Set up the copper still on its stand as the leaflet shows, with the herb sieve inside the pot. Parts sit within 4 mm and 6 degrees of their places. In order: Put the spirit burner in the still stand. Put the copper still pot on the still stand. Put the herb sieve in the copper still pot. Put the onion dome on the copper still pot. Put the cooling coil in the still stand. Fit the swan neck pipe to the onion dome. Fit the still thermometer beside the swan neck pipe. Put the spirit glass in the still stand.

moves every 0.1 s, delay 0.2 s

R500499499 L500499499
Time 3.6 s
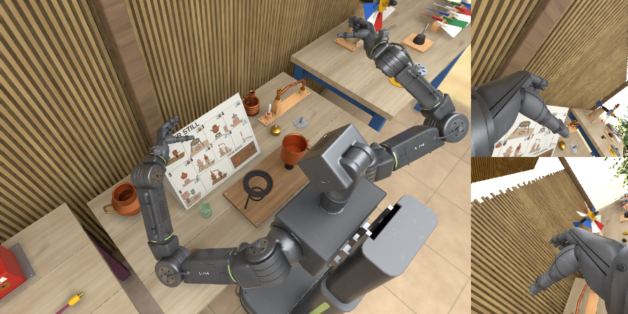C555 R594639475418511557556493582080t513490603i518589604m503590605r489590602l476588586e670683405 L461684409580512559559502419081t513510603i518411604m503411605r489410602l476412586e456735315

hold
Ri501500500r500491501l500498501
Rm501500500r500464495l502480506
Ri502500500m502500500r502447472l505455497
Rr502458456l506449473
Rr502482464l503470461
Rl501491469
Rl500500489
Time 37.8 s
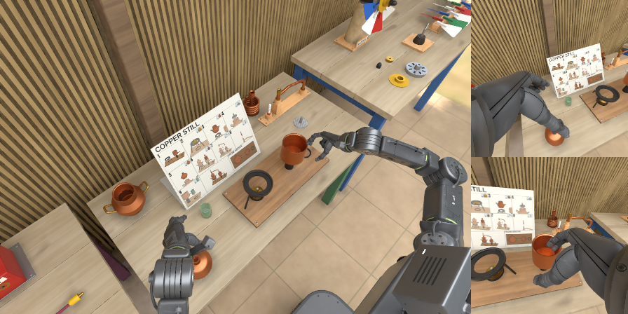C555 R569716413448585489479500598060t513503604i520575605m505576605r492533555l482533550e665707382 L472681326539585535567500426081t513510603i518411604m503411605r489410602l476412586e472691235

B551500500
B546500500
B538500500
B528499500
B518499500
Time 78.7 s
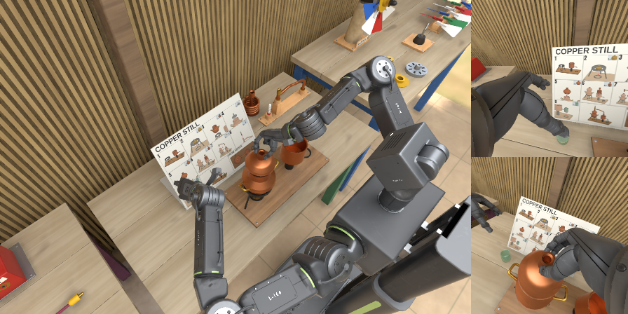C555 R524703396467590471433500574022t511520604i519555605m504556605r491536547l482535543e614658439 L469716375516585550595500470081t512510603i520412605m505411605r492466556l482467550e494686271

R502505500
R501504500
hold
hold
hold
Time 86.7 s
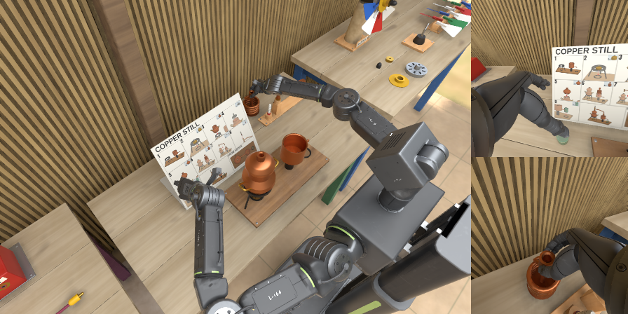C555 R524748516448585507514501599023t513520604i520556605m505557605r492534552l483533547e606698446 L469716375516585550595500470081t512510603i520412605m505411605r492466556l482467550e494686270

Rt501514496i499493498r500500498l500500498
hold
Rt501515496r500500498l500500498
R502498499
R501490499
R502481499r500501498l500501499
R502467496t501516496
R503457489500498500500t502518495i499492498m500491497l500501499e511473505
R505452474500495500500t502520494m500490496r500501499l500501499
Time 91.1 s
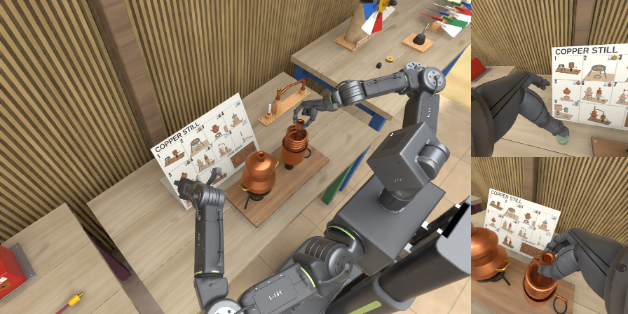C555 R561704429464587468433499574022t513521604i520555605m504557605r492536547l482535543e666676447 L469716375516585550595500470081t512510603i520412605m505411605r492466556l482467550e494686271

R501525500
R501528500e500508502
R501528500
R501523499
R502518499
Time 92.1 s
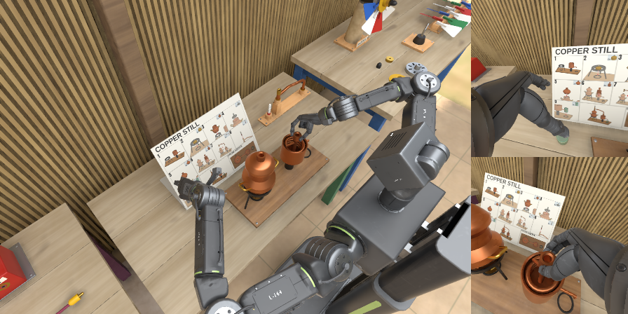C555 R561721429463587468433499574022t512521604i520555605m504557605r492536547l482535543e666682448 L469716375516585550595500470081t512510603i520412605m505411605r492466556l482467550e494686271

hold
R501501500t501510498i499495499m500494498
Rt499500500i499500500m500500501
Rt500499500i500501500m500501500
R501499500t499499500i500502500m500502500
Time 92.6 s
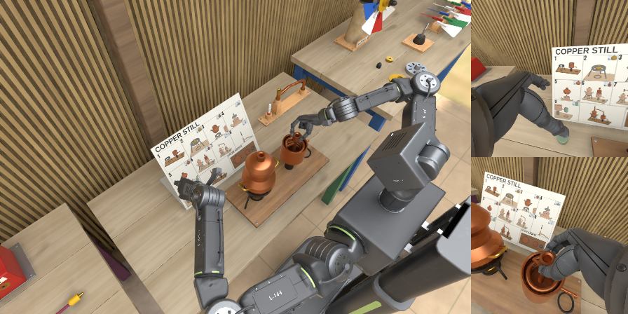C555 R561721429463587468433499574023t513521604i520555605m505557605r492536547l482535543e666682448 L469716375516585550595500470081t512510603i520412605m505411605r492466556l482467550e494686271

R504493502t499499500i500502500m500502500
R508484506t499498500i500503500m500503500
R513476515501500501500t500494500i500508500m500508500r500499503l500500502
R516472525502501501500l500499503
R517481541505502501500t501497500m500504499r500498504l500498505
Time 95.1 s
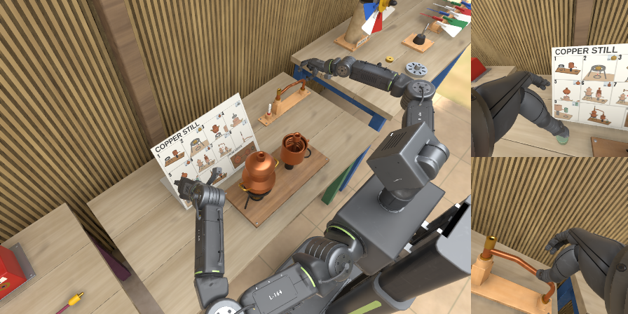C555 R583729525456588517446459574040t513513604i520565605m506566606r492534555l482533550e668692449 L469716376516585550595500470081t512510603i520412605m505411605r492466556l482467550e494686271

hold
hold
hold
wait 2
R498504499t500503500i500497500m500497500
R494510500t500505500i500495500m500494500
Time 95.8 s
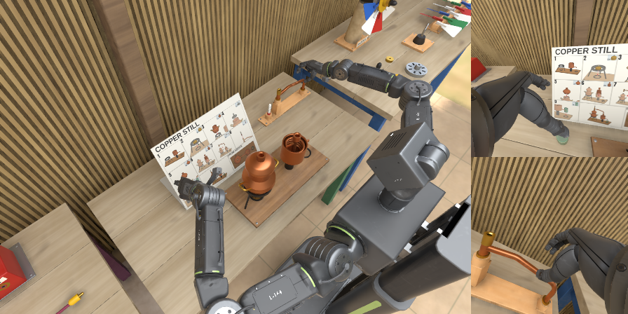C555 R583731526456588519447457573040t513513604i520565605m506566606r492534555l482533550e667692449 L469716375516585550595500470081t512510603i520412605m505411605r492466556l482467550e494686271

R490518501t500505500i500495500
R487523502t500501500i500499500m500499500
R486525502t500506499i500497500m500497499
R487524503t500501500i500499500m500499500
R489520503t500504499i500498499m500497499
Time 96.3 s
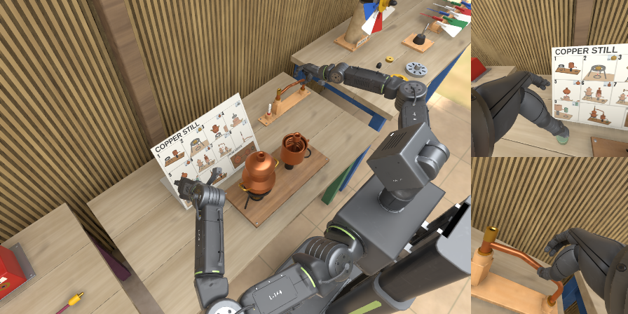C555 R579738527456588519447457573030t513518604i520560605m506561605r492534555l482533550e663695451 L469716375516585550595500470081t512510603i520412605m505411605r492466556l482467550e494686271

R492516502t500499500i500501500m500501500
R495510501500501500500i500501500m500501500
hold
hold
R500500499500500500500
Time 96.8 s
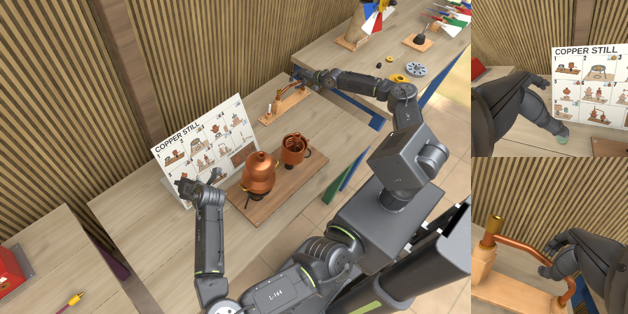C555 R575745528456588519447457574028t513519604i520560605m506560605r492534555l482533550e658697452 L469716375516585550595500470081t512510603i520412605m505411605r492466556l482467550e494686271

hold
hold
R501499498
hold
hold
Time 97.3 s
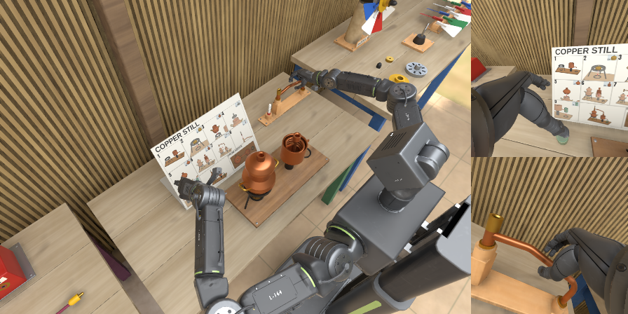C555 R575745528456588519447458574028t513519604i520560605m506560605r492534555l482533550e658697452 L469716375516585550595500470081t512510603i520412605m505411605r492466556l482467550e494686271

hold
Rt500504500i500496500m500495500
hold
Ri500496500m500495500
Rt500503500i500496500m500495500
Ri500496500m500495500
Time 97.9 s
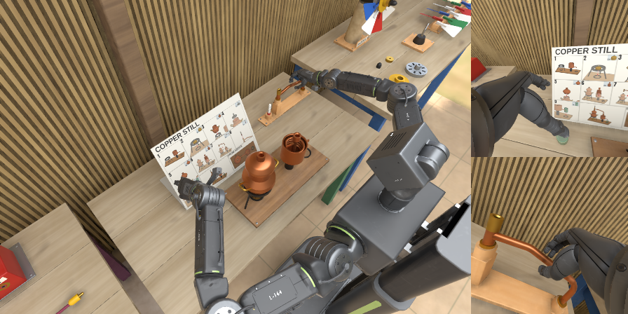C555 R575745528456588519447458574021t513522604i520557605m506556605r492534555l482533550e658697452 L469716375516585550595500470081t512510603i520412605m505411605r492466556l482467550e494686271

Rt500503500i500496500m500495500
Rt500503500i500496500m500495500
Rt499503500i500496500m500501500
Rt499499500i500496500
Rt499500500i499500500m500498499
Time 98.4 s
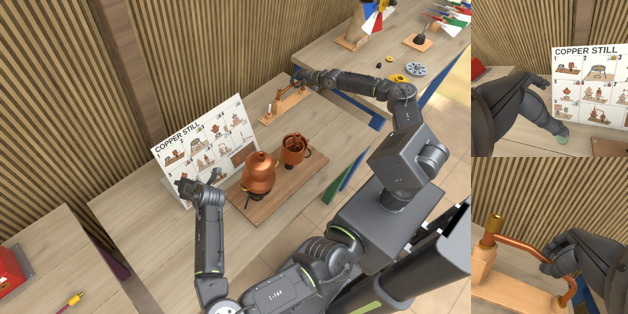C555 R575745528456588519447457574012t513525604i520551605m506550606r492534555l482533550e658697452 L469716375516585550595500470081t512510603i520412605m505411605r492466556l482467550e494686271

Rt501505499i499498499m499495499
Rt501511497i499496498m499493498r500500498l500500498
Rt501513496i499494498m499493497l501500498
Rm500493497r500500497
Rl501501498
Rr500500498
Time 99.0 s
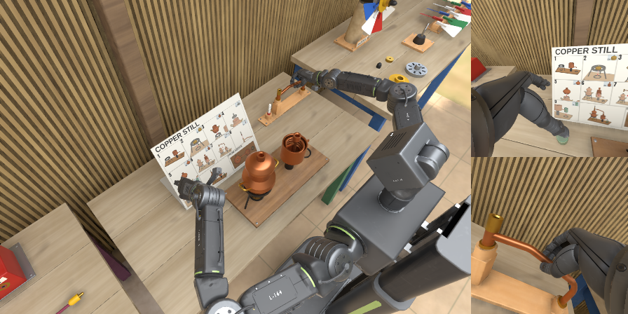C555 R575745528456588519447458574009t512527604i519549605m505549605r492534553l483533548e658697452 L469716375516585550595500470081t512510603i520412605m505411605r492466556l482467550e494686271

Rr500500498l500500498
Rm499493497r500500498l500500498
hold
Rr500500498l500500498
R500498499
R500492499
R500486499r499501499l500501499
R501477499
R500471497e503487499
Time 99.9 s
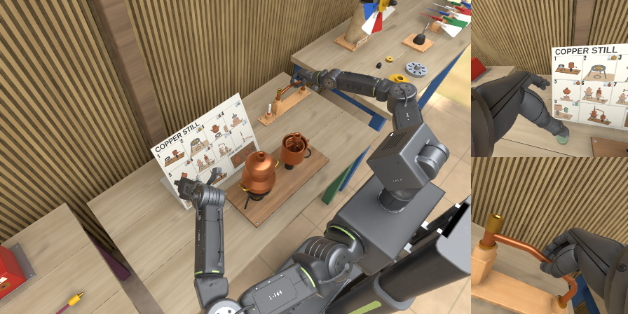C555 R575744528456588519447458574009t512527604i519549605m505549605r492533548l482534544e658697452 L469716375516585550595500470081t512510603i520412605m505411605r492466556l482467550e494686271

R498465488e508480497
R495462476r500501499e513475495
R491464460e520482493
R488468447e523489492
R487471440
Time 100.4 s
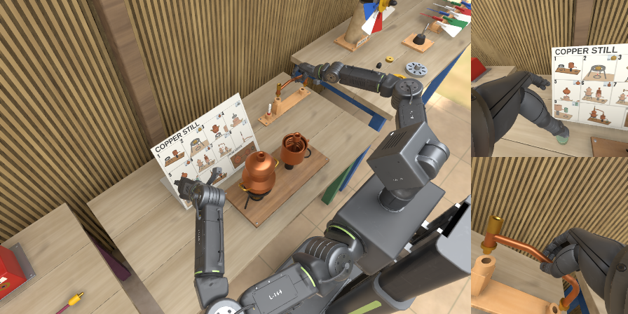C555 R574732524456588519447458574009t512527604i519549605m505549605r491535547l482535543e663689450 L469716375516585550595500470081t512510603i520412605m505411605r492466556l482467550e494686271

R486471437
R485472436
R485472436
R485473436
R485473436t500512496m500493497r500501500l500501500e499490499
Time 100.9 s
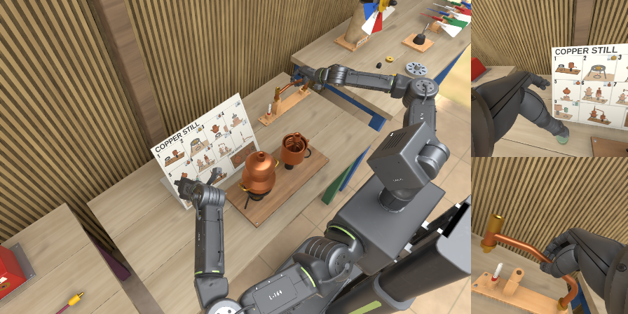C555 R568720501456588520448457574009t512527604i519549605m505549605r492535547l482535543e670688447 L469716375516585550595500470081t512510603i520412605m505411605r492466556l482467550e494686271

R485473436
R485473436
R485473436
R485473436
R485474436e476478504
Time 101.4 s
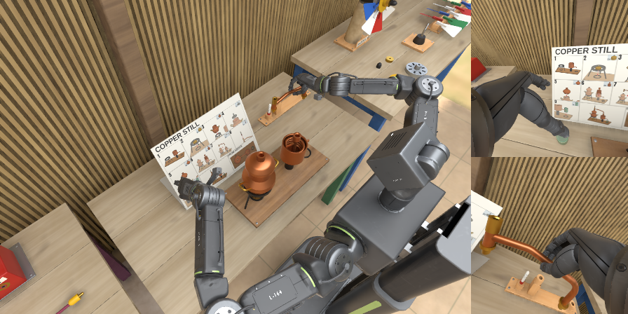C555 R561710476455587520448457574009t512527604i519549605m505549605r492536547l482535543e669684447 L469716375516585550595500470081t512510603i520412605m505411605r492466556l482467550e494686271

R485474436e471473503
R485474436e467471502
R486473436e464462497
R486473436e463451489
R486473437e464439479
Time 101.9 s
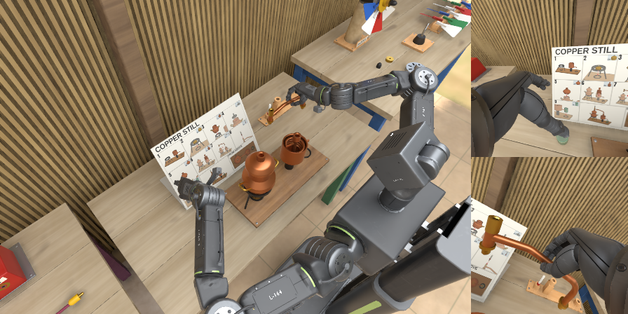C555 R554699450455587520448457574009t512527604i519549605m505549605r492536547l482535543e657673449 L469716375516585550595500470081t512510603i520412605m505411605r492466556l482467550e494685271

R486474437e465432468
R487474438e468430458
R488479442e472435453
R489485449499500500500e476446453
R493498465e481466466
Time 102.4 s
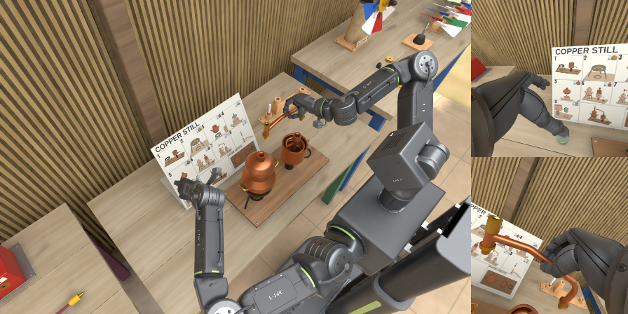C555 R548688425455587519448457574009t512527604i519549605m505549605r492536547l482535543e643647436 L469716375516585550595500470081t512510603i520412605m505411605r492466556l482467550e494686271

R497507481
R500510493
hold
hold
hold
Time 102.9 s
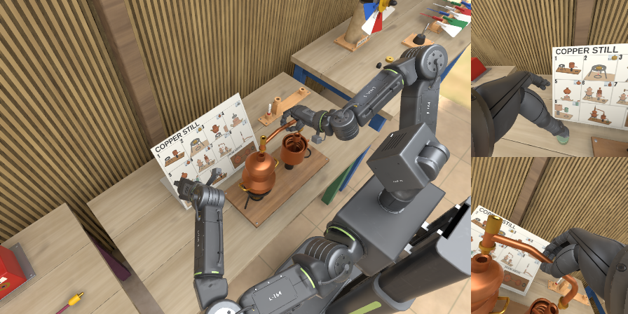C555 R545688413455588519448458574009t512527604i519549605m505549605r492536547l482535543e637639428 L469716375516585550595500470081t512510603i520412605m505411605r492466556l482467550e494685271

hold
hold
hold
hold
hold
R502499501
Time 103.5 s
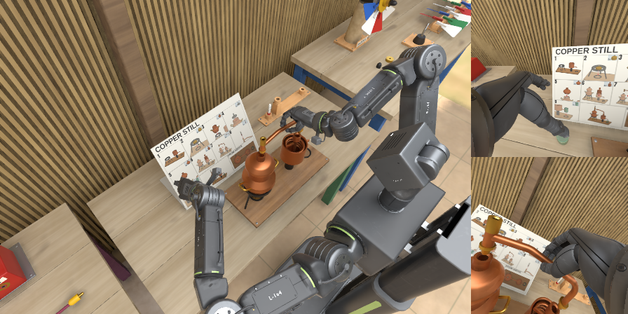C555 R545689413455588518448458574009t512527604i519549605m505549605r492536547l482535543e637639428 L469716375516585550595500470081t512510603i520412605m505411605r492466556l482467550e494686271

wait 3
R502500500
hold
hold
R502500500i500496499m499492496
R501502499500500501500e499498498
R501505499500500502500e499497497
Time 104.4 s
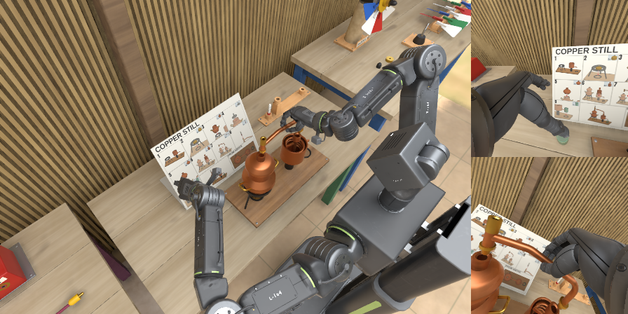C555 R545689414455588518448458574009t512527604i519549605m505549605r492536547l482535543e638639428 L469716375516585550595500470081t512510603i520412605m505411605r492466556l482467550e494686271

R501506499499500502500e499496495
R502507499499500502500e499496495
R502506499e498497496
R502506500e497499498
R501506500e496500500
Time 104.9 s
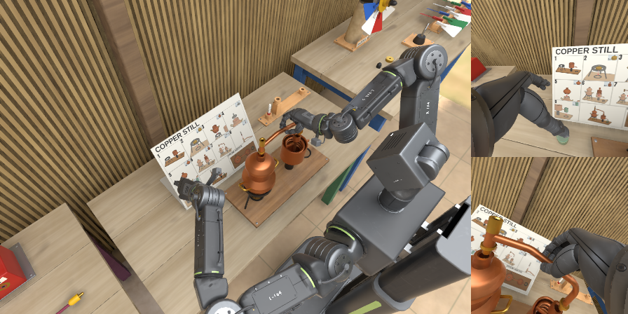C555 R545692413453587518449457574009t512527604i520549605m505548605r492536547l482535543e637638427 L469716375516585550595500470081t512510603i520412605m505411605r492466556l482467550e494686271

R501506500
R502506500
R502506500
R502506501
R502506500
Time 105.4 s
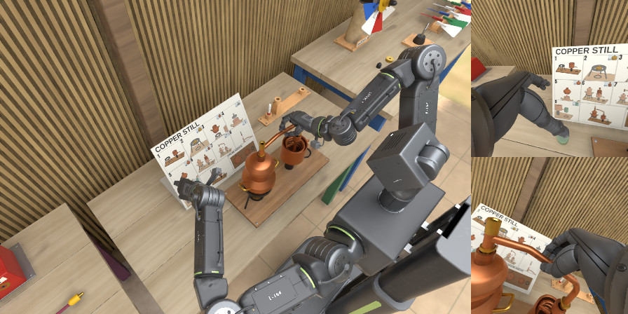C555 R544694413453587518448457574009t512526604i520549605m505548605r492536547l482535543e636638427 L469716375516585550595500470081t512510603i520412605m505411605r492466556l482467550e494686271

R502504500
hold
hold
Rt500511497
R501500500t500505498i500498499m500496498
Rt500499500i500501500m500501500
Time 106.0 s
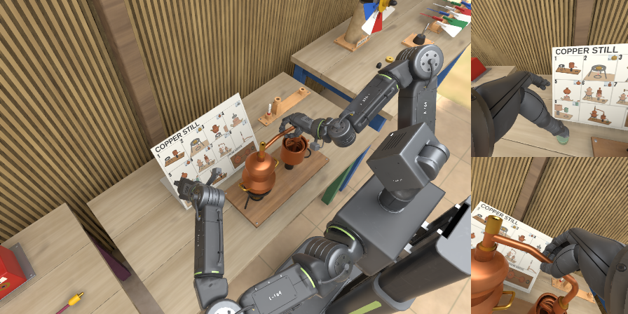C555 R545696413453587518449457574010t512526604i520549605m505548605r492536547l482535543e635638427 L469716375516585550595500470081t512510603i520412605m505411605r492466556l482467550e494686271

hold
R502499499t500499500i500502500m500502500
R506493498t500498500i500502500m500502500
R510485498t500497500i500503500m500503500
R516476503499500500500t500495500i500507500m500507500r500499503l500500502
R518471512497500500500t501497500l500498504e538503503
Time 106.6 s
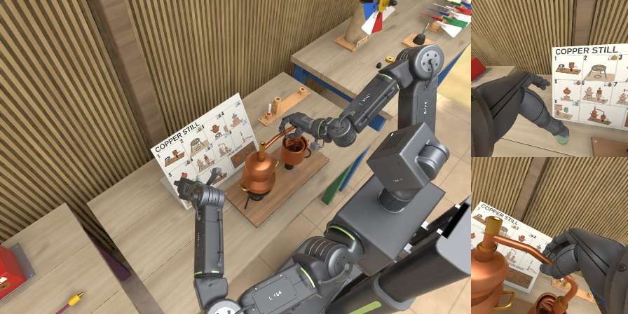C555 R545695413453587518449457574016t512523604i520552605m505552605r492536547l482535543e636638427 L469716375516585550595500470081t512510603i520412605m505411605r492466556l482467550e494686271

R516477532494502500500r500498504l501497504e542514513
R512488551491503500500i500502500r500499505l501498504e539525521
R507500565489504500500l500500502e533533526
R504509570488505500500m501501500l500500501e525534526
R502518570488507500500r500500502l500500502e516532523
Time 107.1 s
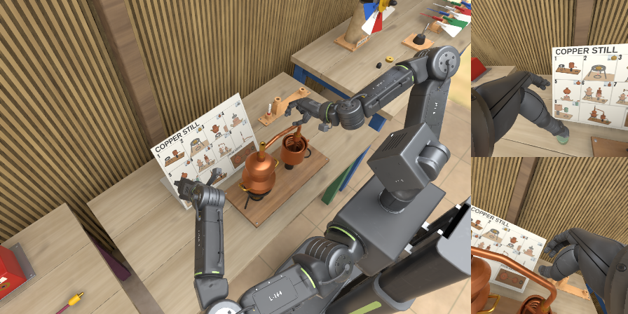C555 R551687426454588511450464579025t513520604i520558605m505558605r492534554l482533548e652644432 L469716375516585550595500470081t512510603i520412605m505411605r492466556l482467550e494686271

R501525567488509499500l500500501e507529520
R499533564488510499500
R498538561489511499500e494532522
R498541559490512499500e491531521
R500543559491512499500e490530518
